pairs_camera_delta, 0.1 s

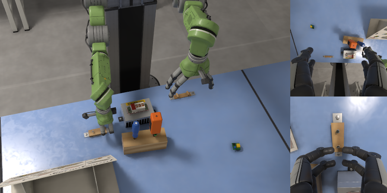R -180 140 1484, -5 59 81, -27 -78 56, 16, tips 18 -17 130, 18 16 131, -18 15 131, -18 -15 130. L 156 -36 1151, -5 59 81, -96 20 -20, 126, tips 18 74 147, 18 -74 147, -18 -74 147, -18 74 147. Base. Camera 1319, 5 -59 -81

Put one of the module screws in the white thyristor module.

R: position x=+0 y=+7 z=+9 rotation rx=-0.4 ry=+0.2 rz=+0.0 grip=+1 thumb thumb_x=+0 thumb_y=+0 thumb_z=+0 index index_x=+0 index_y=+0 index_z=-1 middle middle_x=+0 middle_y=+0 middle_z=+0 ring ring_x=+0 ring_y=+0 ring_z=+0 | L: position x=+0 y=+0 z=+0 rotation rx=+0.0 ry=-0.1 rz=+0.0 | base forward=+0 left=+0 turn_left=+0.0
